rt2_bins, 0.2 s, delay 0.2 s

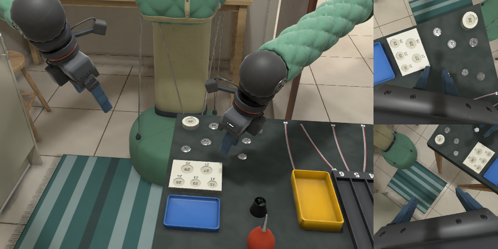R 893 -80 172, -26 23 -94, 66 75 -1, 95. L 895 222 60, -13 -23 -96, -85 53 -1, 31. Camera 1536 180 600, -79 -7 -61, -9 100 0

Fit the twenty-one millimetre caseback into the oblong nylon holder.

0 135 150 116 138 136 103 35 121 137 123 141 116 108 184
